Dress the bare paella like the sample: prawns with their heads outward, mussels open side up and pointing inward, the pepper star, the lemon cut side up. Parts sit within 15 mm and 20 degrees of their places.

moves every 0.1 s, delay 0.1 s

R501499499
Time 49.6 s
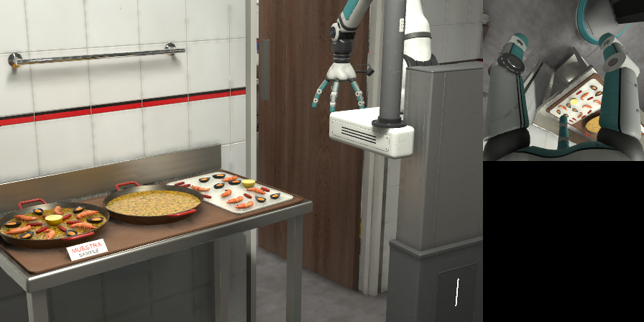C515 R588602818500600500412500453158t500410647i585472647m553573647r447573647l415472647e613478741

Ri502499499l498499499
Ri510497495l490497495
Ri519494489l481494489
Ri518494489l482494489
Ri516495489l484495489
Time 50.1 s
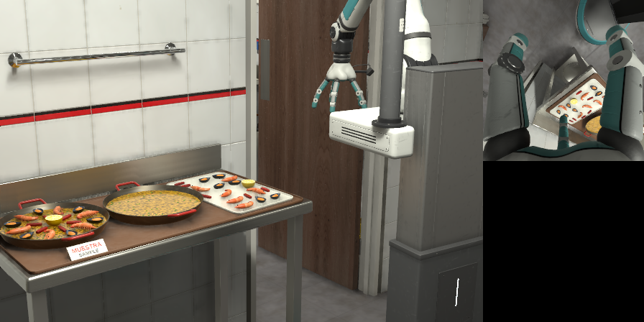C515 R588602818500600500412500453158t500410647i598468640m553573647r447573647l402468640e613478741

Ri512496491l488496491
hold
hold
hold
B501504500
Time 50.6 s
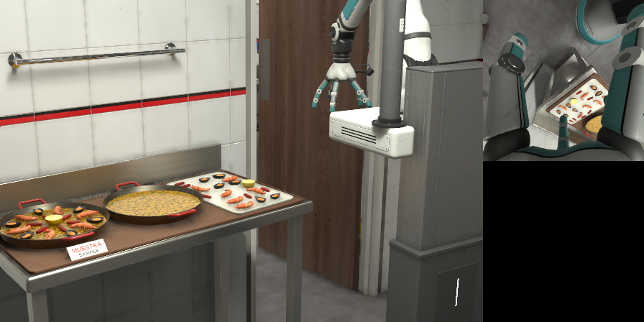C515 R588602818500600500412500453158t500410647i613463629m553573647r447573647l387463629e613478741

B503513500
B506526500
B509539500
B511549500
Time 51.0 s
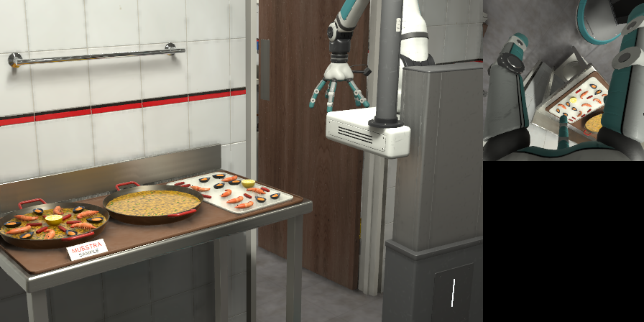C515 R584602817500600500412500453158t500410647i613463629m553573647r447573647l387463629e607478739

B512556501
B513559501
B513558500
B513555500
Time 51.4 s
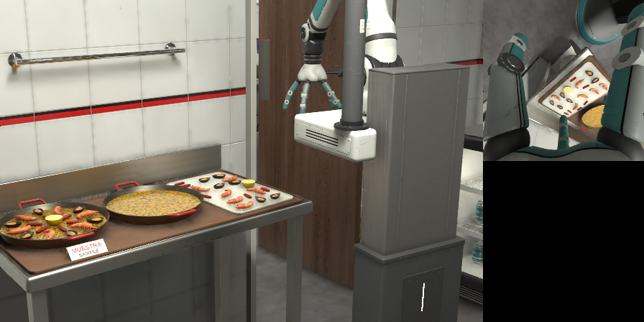C515 R559602810500600500412500452158t500410647i613463629m553573647r447573647l387463629e584478733

B511549500
B509541500
B507530500
B504517501
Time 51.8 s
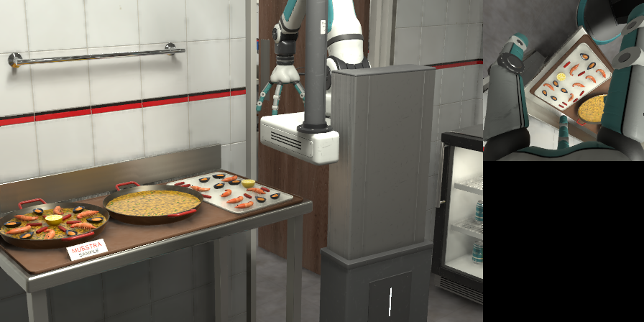C515 R537602804500600500412500453158t500410647i613463629m553573647r447573647l387463629e562478727

hold
hold
hold
hold
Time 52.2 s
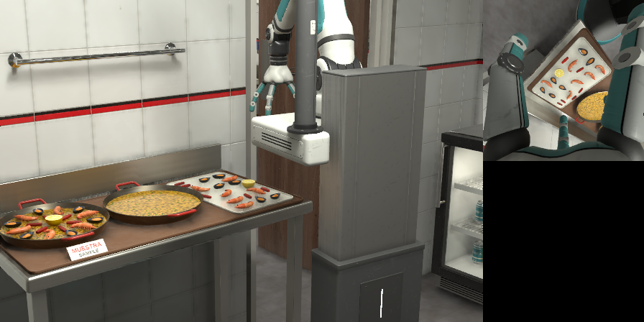C515 R533602803500600500412500452158t500410647i613463629m553573647r447573647l387463629e558478726

hold
hold
hold
hold
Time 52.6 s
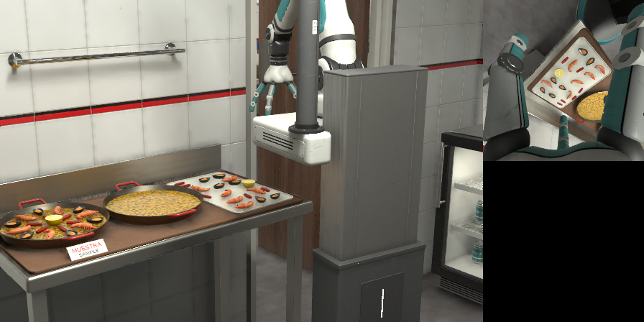C515 R533602803500600500412500452158t500410647i613463629m553573647r447573647l387463629e558478726

R498503496500503500500t500501500m499499500r501499500
R493507492500506500500t500505500m497496500r503496500
R489512488500510500500t500508500m496494500r504494500
R486515484500513500500t500510500m495492500r505492500
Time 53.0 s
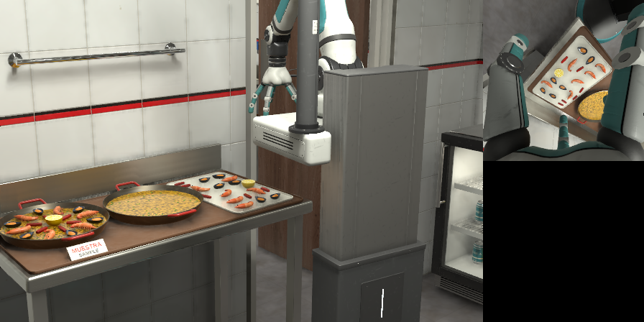C515 R531604802500600500410500456158t500412647i613463629m552571647r448571647l387463629e557478726

R483518483500515500500t500510500m494492500r506492500
R482520482500516501500t500508500m494492500r506492500
R482521482500517501500t500506500m494492500r506492500
R482520482500518500500t500505500m494491500r506491500
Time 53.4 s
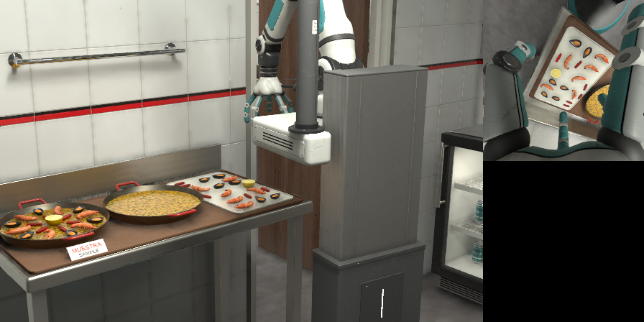C515 R523612795500600500403500477135t500425647i613463629m545561647r455561647l387463629e553479727

R482521482500517500500t500506500m494491500r506491500
R482522482500517501500t500507500m494491500r506491500
R483522482500517501500t500507500m493491500r507491500
R483522483500517500500t500508500m493491500r507491500
